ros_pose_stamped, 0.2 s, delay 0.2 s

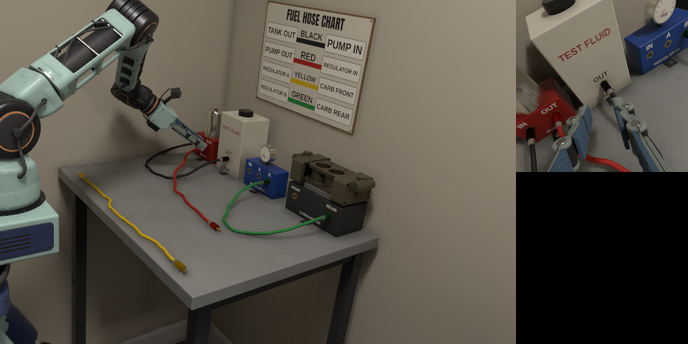R 664 309 106, 79 -19 -59, -31 -95 -10, 32. Base. Camera -186 -954 580, 62 71 -34, 77 -62 12
pose: {position: {x: 0.6636, y: 0.3091, z: 0.1064}, orientation: {x: 0.876, y: -0.161, z: 0.454, w: 0.027}}
gripper: {position: 0.0321}
base: {forward: 0.0000, left: 0.0000, turn_left: 0.000}

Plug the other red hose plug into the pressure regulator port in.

pose: {position: {x: 0.6257, y: 0.2284, z: 0.1097}, orientation: {x: 0.844, y: -0.286, z: 0.437, w: 0.123}}
